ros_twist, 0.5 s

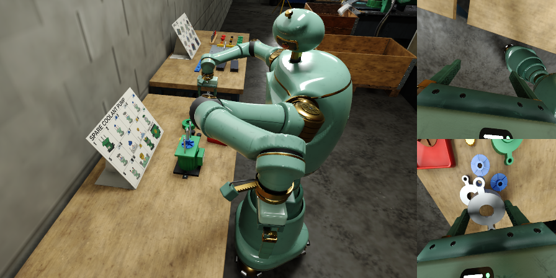R 427 -392 131, 1 -1 -100, 100 -6 1, 78. L 205 580 360, 0 0 -100, 0 -100 0, 110. Base. Camera 299 899 853, 7 -78 -63, -99 -10 2

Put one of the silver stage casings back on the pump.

right_twist: {linear: {x: 0.022, y: 0.256, z: 0.116}, angular: {x: 0.00, y: 0.00, z: 0.00}}
right_gripper: {position: 0.068}
left_twist: {linear: {x: 0.000, y: 0.000, z: 0.000}, angular: {x: 0.00, y: 0.00, z: 0.00}}
left_gripper: {position: 0.110}
cmd_vel: {linear: {x: 0.000, y: 0.000}, angular: {z: 0.000}}
